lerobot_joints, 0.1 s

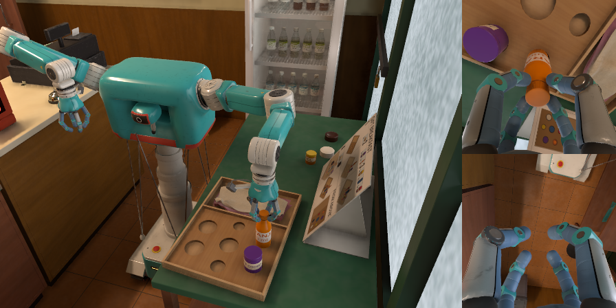R joints 129 66 -95 125 125 -78 21, 329 -165 221, 0 -1 -100, 54 84 -1, 32, tips 0 -22 123, 23 0 123, 0 23 123, -23 0 123. L joints 78 86 -71 69 -80 92 -110, 484 575 133, -1 0 -100, -37 -93 0, 30, tips 0 21 124, 22 0 123, 0 -23 124, -22 0 123. Torso joints 349. Base. Camera 1222 751 841, -78 -28 -55, -32 95 -3
{"right_j1.pos": 128.8, "right_j2.pos": 65.7, "right_j3.pos": -95.2, "right_j4.pos": 125.3, "right_j5.pos": 124.7, "right_j6.pos": -77.6, "right_j7.pos": 20.5, "right_grip.pos": 26, "right_thumb_x.pos": 0.0, "right_thumb_y.pos": -22.5, "right_thumb_z.pos": 122.8, "right_index_x.pos": 23.0, "right_index_y.pos": 0.0, "right_index_z.pos": 123.0, "right_middle_x.pos": 0.0, "right_middle_y.pos": 23.2, "right_middle_z.pos": 123.2, "right_ring_x.pos": -22.9, "right_ring_y.pos": 0.0, "right_ring_z.pos": 122.8, "left_j1.pos": 78.0, "left_j2.pos": 85.7, "left_j3.pos": -71.2, "left_j4.pos": 69.1, "left_j5.pos": -79.9, "left_j6.pos": 92.2, "left_j7.pos": -110.5, "left_grip.pos": 24, "left_thumb_x.pos": 0.0, "left_thumb_y.pos": 20.7, "left_thumb_z.pos": 123.6, "left_index_x.pos": 21.8, "left_index_y.pos": 0.0, "left_index_z.pos": 123.0, "left_middle_x.pos": 0.0, "left_middle_y.pos": -23.0, "left_middle_z.pos": 123.9, "left_ring_x.pos": -21.7, "left_ring_y.pos": 0.0, "left_ring_z.pos": 123.4, "t1.pos": 349.3, "forward.pos": 0.0, "left.pos": 0.0, "turn_left.pos": 0.0}

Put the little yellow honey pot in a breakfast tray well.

{"right_j1.pos": 128.8, "right_j2.pos": 65.7, "right_j3.pos": -95.2, "right_j4.pos": 125.3, "right_j5.pos": 124.7, "right_j6.pos": -77.6, "right_j7.pos": 20.5, "right_grip.pos": 26, "right_thumb_x.pos": 0.0, "right_thumb_y.pos": -22.4, "right_thumb_z.pos": 122.9, "right_index_x.pos": 23.5, "right_index_y.pos": 0.0, "right_index_z.pos": 123.6, "right_middle_x.pos": 0.0, "right_middle_y.pos": 23.1, "right_middle_z.pos": 123.3, "right_ring_x.pos": -23.5, "right_ring_y.pos": 0.0, "right_ring_z.pos": 122.9, "left_j1.pos": 78.0, "left_j2.pos": 85.7, "left_j3.pos": -71.2, "left_j4.pos": 69.1, "left_j5.pos": -79.9, "left_j6.pos": 92.2, "left_j7.pos": -110.5, "left_grip.pos": 24, "left_thumb_x.pos": 0.0, "left_thumb_y.pos": 20.1, "left_thumb_z.pos": 123.6, "left_index_x.pos": 21.0, "left_index_y.pos": 0.0, "left_index_z.pos": 122.2, "left_middle_x.pos": 0.0, "left_middle_y.pos": -23.0, "left_middle_z.pos": 123.8, "left_ring_x.pos": -21.5, "left_ring_y.pos": 0.0, "left_ring_z.pos": 123.4, "t1.pos": 349.3, "forward.pos": 0.1, "left.pos": 0.0, "turn_left.pos": 0.0}
